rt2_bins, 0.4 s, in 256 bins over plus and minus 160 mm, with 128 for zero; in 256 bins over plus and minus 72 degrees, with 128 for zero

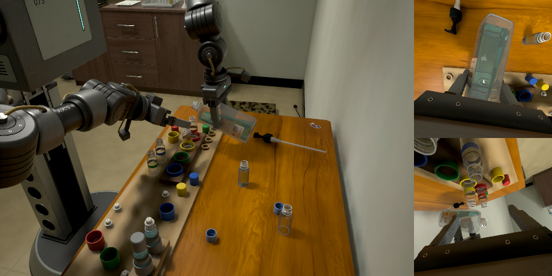R 446 -7 141, 33 75 -57, -91 41 0, 110. L 576 61 120, 11 -1 -99, -10 -99 0, 59. Base. Camera 794 -728 590, -26 79 -55, 95 31 -2

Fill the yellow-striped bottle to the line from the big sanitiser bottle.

0 128 128 128 128 128 128 0 128 128 121 127 122 128 132 128 128 128
